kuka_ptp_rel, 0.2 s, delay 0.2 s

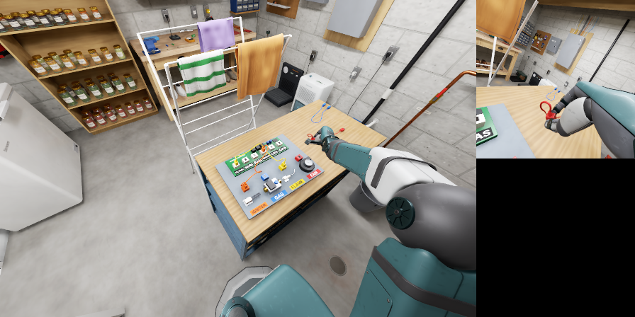R joints -42 35 94 -10 20, 571 501 143, 17 43 -89, 84 40 36, 1, tips 15 35 124, 16 58 126, 7 45 63. Torso joints 579. Base. Head 58 52. Camera -20 237 684, 33 52 -79, 85 -53 0

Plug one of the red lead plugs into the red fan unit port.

PTP_REL {A1 -0.54, A2 -0.77, A3 4.05, A4 -4.11, A5 13.13}
GRIP(0.1)
